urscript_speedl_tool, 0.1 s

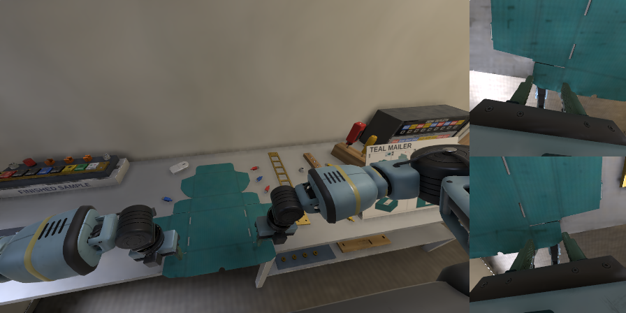R 113 553 226, -8 100 -2, 99 9 15, 56. L -205 554 175, 9 100 1, 98 -9 15, 56. Base. Camera 1389, 0 64 77, 100 0 0

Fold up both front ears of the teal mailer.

speedl(in_tool([0.007, 0.049, 0.141, 0.00, 0.00, 0.00]), a=5) # right
rq_move(126) # right
speedl(in_tool([0.018, -0.067, 0.141, 0.00, 0.00, 0.00]), a=5) # left
rq_move(125) # left
set_base([0.000, 0.000, 0.00])
